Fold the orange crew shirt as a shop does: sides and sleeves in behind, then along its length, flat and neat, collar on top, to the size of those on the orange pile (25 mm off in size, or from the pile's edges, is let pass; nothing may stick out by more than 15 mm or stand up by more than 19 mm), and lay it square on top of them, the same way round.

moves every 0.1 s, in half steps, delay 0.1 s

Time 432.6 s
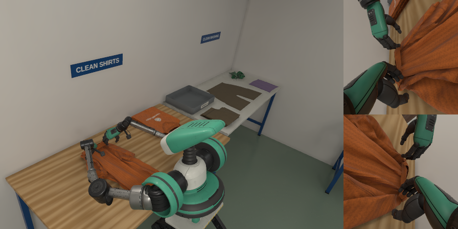C531 R429778594491592538410509457048t515515624i521578625m504578625r488578622l473581609e533741568 L401777558464593509475500403040t515481624i521426625m504425626r488426621l472424609e445739454

R503528495 L501528504t500496500i500503500m500503500
R503526497498500501500 L499526502t499502501i500499501m500500501e502504501
R500520500 L500520500i500499500
R500516500 L500514500
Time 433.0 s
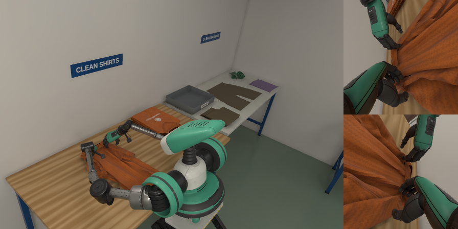C531 R429784593490593536410507457048t515515624i521578625m504578625r488578622l473581609e535745568 L401783559464593509475500403036t515478624i521428626m504427626r488426621l472424609e446741455

R501512498 L500512500t500501500
hold
hold
hold
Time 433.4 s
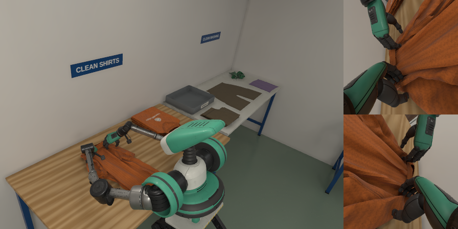C531 R429786593490593536410507457048t515515624i521578625m504578625r488578622l473581609e535746568 L401785559464593509475500403038t515480624i521427625m504427626r488426621l472424609e446742455

R499498502t500503500i500498500m500497500r500497500l500498500 L500500500t500497500i500503500m500504500r500502500l500502500
R501500502t500505500i500495500m500495500r500495500l500496500 L500502500t500495500i500505500m500506500r500505500l500505500
R501500502t500505500m500495500r500495500 L500504500t500495500i500505500m500506499
Rt500505500i500496500m500495500r500494500l500496500 L498504499t500495500i500505500m500506499r500504500l500505500
R501498502t500504500i500496500m500495500r500494500l500496500 L498504499t500495500i500505500m500506500r500504500l500505500
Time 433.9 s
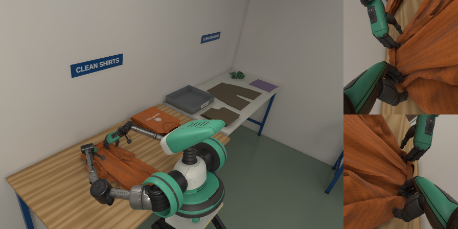C531 R429786593490593536410507457038t515520625i521573625m504573625r488573622l473577609e535746568 L401785559464593509475500403027t515475624i521432625m504433625r488430621l472429609e446742455

Rt500504500i500496500m500495500r500494500l500496500 L499504502t500496500i500505500r500504500l500505500
R501500502t500504500i500496500m500495500r500494500l500496500 Lt500495500i500505500m500505500r500504500l500505500
R501500502t500505500i500496500m500495500r500494500l500496500 Lt500496500i500505500m500506500r500504500l500505500
R501500502t500505500i500496500m500495500r500494500l500496500 Lt500495500i500505500r500504500l500505500
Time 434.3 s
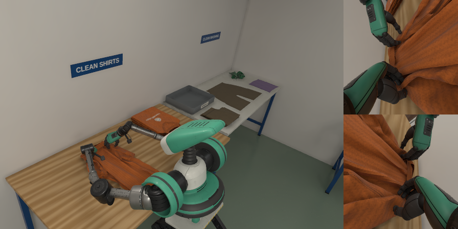C531 R429786594490593536410507457028t515525625i521569625m504567625r488565622l473572609e535746568 L401786559464593509475500403016t515469625i521438625m504439625r488435621l472435609e446742456

R501498502t500505500i500496500m500495500r500494500l500495500 Lt500495500i500505500m500505500r500504500l500506500
R501500502t500505500i500496500m500495500r500494500l500495500 Lt500495500i500506500m500506500r500504500l500506500
R501500502t500505500i500496500m500495500r500494500l500495500 Lt500495500i500506500m500506500r500504500l500506500
Rt500505500i500496500m500495500r500494499l500495500 Lt500495500i500506500m500506500r500504500l500506500
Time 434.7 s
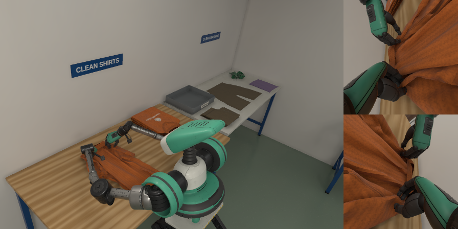C531 R429786594490593536410507457016t515531625i521564625m504560625r488558622l473566609e535745568 L401786559464593509475500403003t515464625i521445626m504446626r488440621l472443609e446742456

Rt500505500i500496500m500495500r500494499l500495500 Lt500494499i500506499m500506499r500505500l500506500
Rt500505500i500496500m500495500r500495500l500495500 Lt500493499i500507498r500505500l501506500
Rt500505500i500496500m500495500r500496500l500495500 Lt500493499i500504499m500502499r500506500
Rt500505500i500496500m500494500r500495500l500495500 Lt501483494i499510496m501505497r500508500
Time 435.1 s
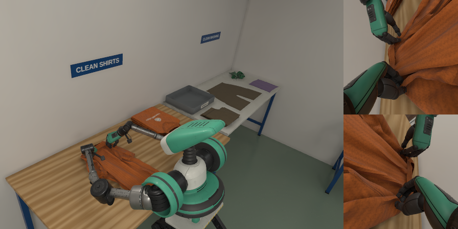C531 R429786594490593536410507457004t515537625i521559625m504554626r488551622l473559609e535746568 L401786559464593509475500403000t515463626i521448626m504449627r488446622l472450610e446742456

Rt500506500i500495500m500494500l500494500 Lt503472488i498516493m501509495
Rt500507499i500495500m500494499l500494500 Lt504465483i498521491m501512494
Rt500508499i500494500l500494500
Rt500504498i500493499
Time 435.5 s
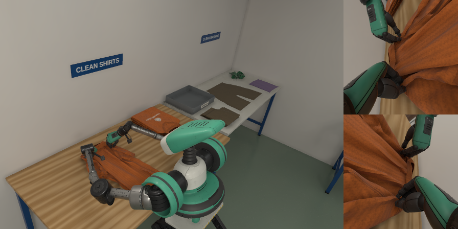C531 R429786594490593536410507457000t515538626i521556626m503550627r488547622l472552610e535746568 L401786559464593509475500403000t514461625i520448626m504450626r488453622l473451610e446742456

Rt500504498i500491497m501497498
Rt501510497i500494498m501495498
Rt501521494i499492497m501493497
Rt503532488i498486494m501490495
